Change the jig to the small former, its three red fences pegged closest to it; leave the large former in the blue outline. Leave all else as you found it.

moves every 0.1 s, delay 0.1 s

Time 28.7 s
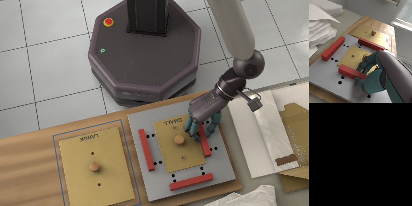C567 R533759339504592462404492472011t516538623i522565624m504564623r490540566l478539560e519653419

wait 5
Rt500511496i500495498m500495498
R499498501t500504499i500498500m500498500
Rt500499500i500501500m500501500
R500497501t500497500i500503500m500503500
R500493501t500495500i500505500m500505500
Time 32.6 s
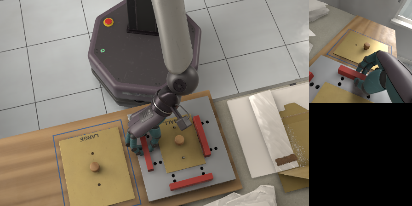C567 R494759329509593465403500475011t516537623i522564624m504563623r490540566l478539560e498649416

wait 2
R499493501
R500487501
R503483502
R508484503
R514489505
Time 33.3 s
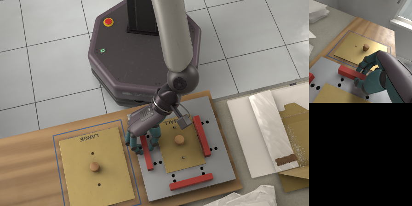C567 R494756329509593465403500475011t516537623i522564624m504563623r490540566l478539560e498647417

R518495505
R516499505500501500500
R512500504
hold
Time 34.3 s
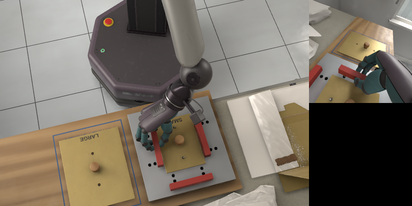C567 R501754330508593465403500476011t516537623i522564624m504563623r490540566l478539560e500646418

hold
R499500501499499501500
R500501502498497502500
R501503502497496503500
R501503503497496504500
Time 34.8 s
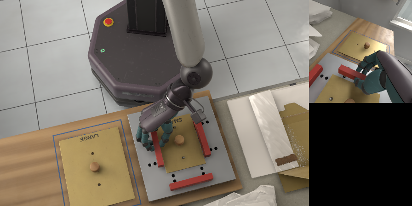C567 R502754331508593464404498474011t516537623i522564624m504563623r490540566l478539560e501646419

R500504502
R500505501
R499506501
R499506501
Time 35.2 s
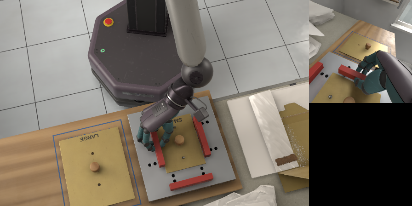C567 R502756331506592462404495472011t516537623i522564624m504563623r490540566l478539560e503647418

R499506501
R498506501
R498506501
R499506501
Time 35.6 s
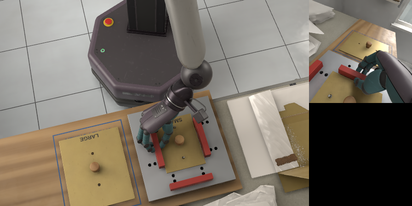C567 R502758331506592462404495472011t516537623i522564624m504563623r490540566l478539560e503648417

hold
R499499501
hold
hold
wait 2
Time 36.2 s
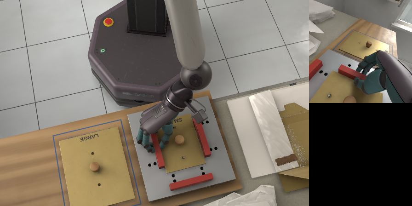C567 R502759331506592462404495472012t516537623i522564624m504563623r490540566l478539560e504649417

hold
Rt501514495
Rt500507498i500497499m500497499
R499498501t500499500i500501500m500501500
Rt500498500i500502500m500502500
R499497501t500496500i500504500m500504500
R499493501t500490500i500506501m500506501
R499487501t499489501i501505501m501505502
R499477501i501501501m502502502
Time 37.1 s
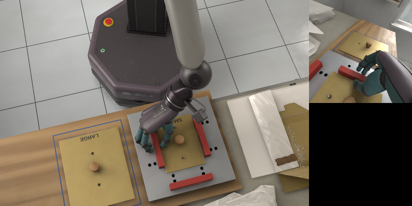C567 R501758331506592462404495472024t516530624i522569625m504568624r490540566l478539560e503648417

R500469501500499500500i501500500m502501501
R502463498500495500500
R504464496500491500500
R506474493500485500500
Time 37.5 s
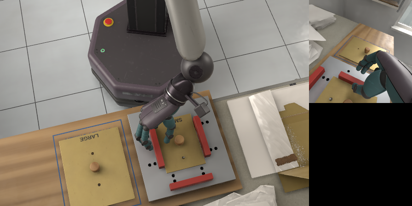C567 R502748330507592462405494469031t515524624i524570625m506570625r490540566l478539560e501644421

R508485490500480500500
R509494488501477500500
R510498487501476500500
R509499488501476499500
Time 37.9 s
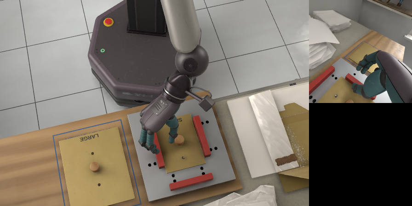C567 R505743327515593466414495448031t515524624i524570625m506570625r490540566l478539560e497640424

R510499488501476499500
R510498488501476499500
R510498487500476500500
R510499487500476500500
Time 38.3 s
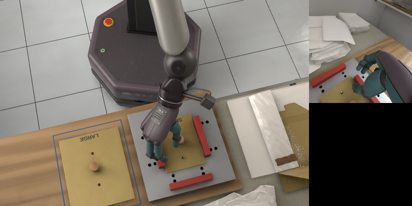C567 R509743323524593473432496427031t515524624i524570625m506570625r490540566l478539560e491640423

R510499487500476500500
R510499487501476499500
R511498486501476499500
R510499487501476499500
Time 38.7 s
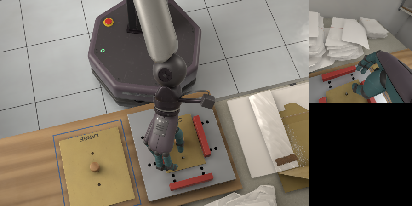C567 R513743318531593482455497411031t515524624i524570625m506570625r490540566l478539560e483643420

R510499487500476500500
R510498487500476500500
R511498486500476500500
R510498486500475499500
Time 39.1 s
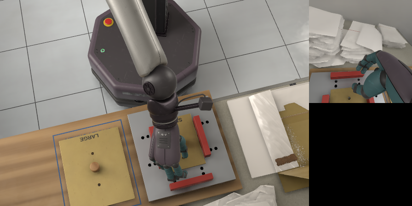C567 R517743314534594492482498402031t515524624i524570625m506570625r490540566l478539560e467652415

R510498486500475499500
R510499487501476499500
R510503488501477500500
R508517491500481500500
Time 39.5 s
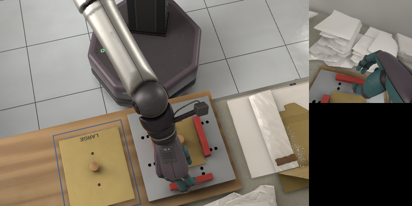C567 R521743309536593503509500400031t515524624i524570625m506570625r490540566l478539560e454670410

R506530494500486500500e502542487
R503536497e503532491
R502533499e504523493
R500526500e502516496
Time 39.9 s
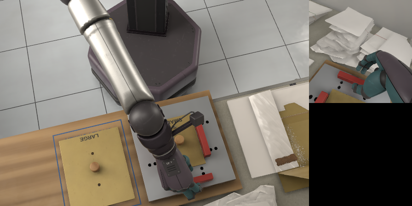C567 R523753307535593509525500403031t515524624i524570625m506570625r490540566l478539560e454687405

R500519501e502511497
R499511501
hold
hold
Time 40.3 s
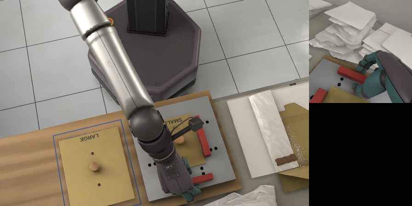C567 R523759307535593509525500403031t515524624i524570625m506570625r490540566l478539560e454689404

hold
R500499501t500508500i498497500m498496500
Rt500511499i499494499m498493498
Rt501515497i499493498m499493497
Rt502515496i500493498m500493497
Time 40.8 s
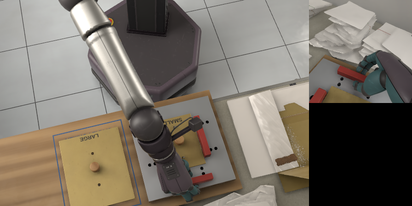C567 R523759307535593509525500403019t516532624i522566624m504565624r490540566l478539560e454689404

Rt502514496i499493498m500493497
Rt502515495i499493498m500493497
Rt501515495
hold
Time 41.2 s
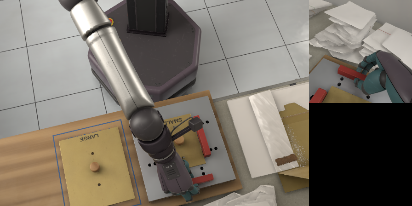C567 R523759307535593509525500403011t516537623i522563623m504563623r490540566l478539560e454689404

hold
R499492501
R499486502
R498482505
R497484510
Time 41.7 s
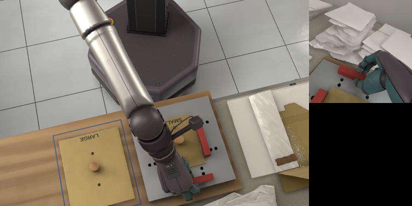C567 R523756307535593509525500403011t516537623i522564624m504563623r490540566l478539560e454688404

R496490516
R495495519
R496499518
R496500514
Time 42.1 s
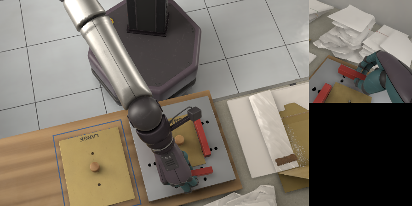C567 R522753312535593508525500403011t516537623i522564624m504563623r490540566l478539560e450683407

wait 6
R500499501
hold
hold
R500499501499500499500
R500500502498499499500
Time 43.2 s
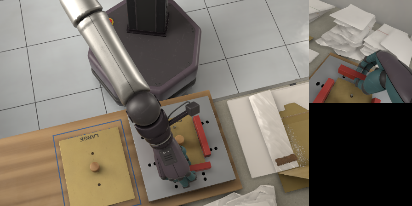C567 R522754314535593509525500403011t516537623i522564624m504563623r490540566l478539560e449682408

R499502502497497498500
R499503503496496497500
R499504502496496497500
R499505502
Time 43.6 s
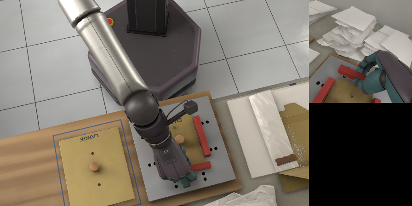C567 R522754315536593507527497404011t516537623i522564624m504563623r490540566l478539560e447684409

R500506502
R500506501
R500506501
R500506501e498509500
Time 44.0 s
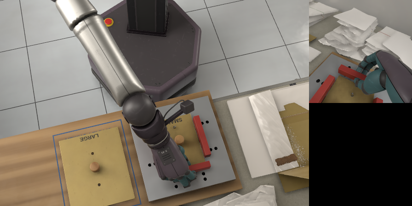C567 R522756315538592506529494405011t516537623i522564624m504563623r490540566l478539560e445687409

R500506501e498511499
R500506500
R500505500
hold
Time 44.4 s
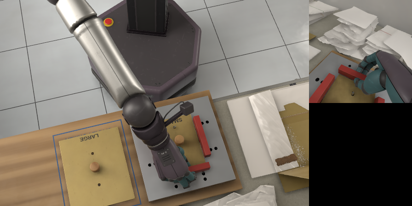C567 R522759315538592506529494404011t516537623i522564623m504563622r490540566l478539560e445690409

R500499501
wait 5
R500499501t501512496i500495498m500495498
R500498501t500504498i500498499m500498499
Rt500499500i500501500m500501500
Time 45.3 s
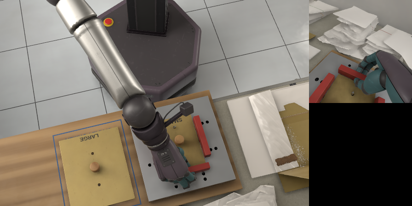C567 R522759315538592506529494404011t516537623i522564623m504563622r490540566l478539560e444690409

R500496501t500497500i500503500m500503500
R500492501t500496500i500505500m500505500
R500486501t500478501i500518502m500517502
R499476501t499469501i501527502m501525503
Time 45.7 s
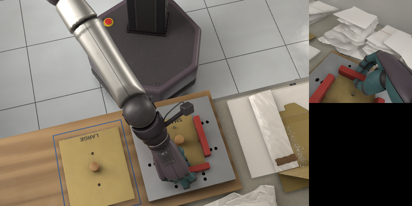C567 R522758315538592506529494405017t516534623i522567623m504566622r490540566l478539560e444689409

R499466503i501520501m502520502
R498457507i501508500
R497452514m502503500
R496451525e487463521
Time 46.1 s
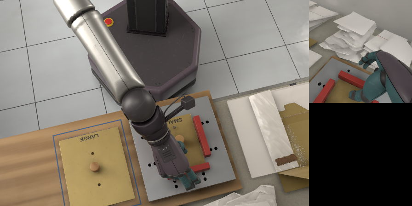C567 R521749315538592506529494404071t515504624i523591625m505589625r490540566l478539560e444684410

R494454537e483458528
R492458548e479455536
R490462554500500500500
R491467552i501501500
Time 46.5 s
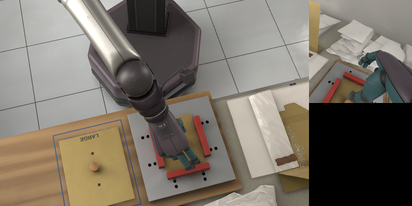C567 R519731328538593505529494404072t515503624i523590626m506590625r490540566l478539560e436667422

R492473546
R494480535
R496487524
R498493513
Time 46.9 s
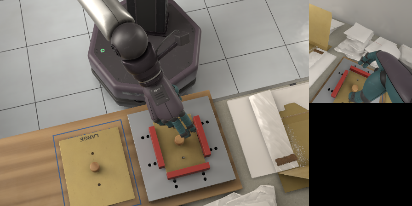C567 R517723341538593505528493404073t515503624i524591626m506590625r490540566l478539560e432659432

hold
hold
hold
hold
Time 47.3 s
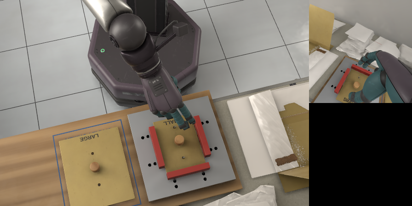C567 R516722344538593505529494404073t515503624i524591626m506590625r490540566l478539560e431658434

hold
hold
hold
hold
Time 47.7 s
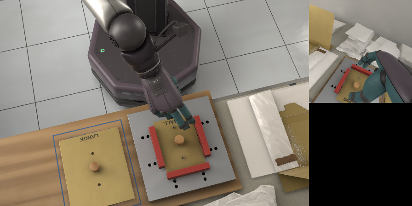C567 R516722344538592505529494404073t515503624i524591626m506590625r490540566l478539560e431658434

hold
hold
hold
hold
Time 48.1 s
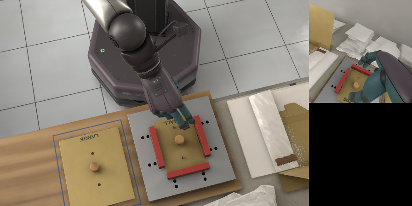C567 R516722344538592505529494404073t515503624i524591626m506590625r490540566l478539560e431658434

done
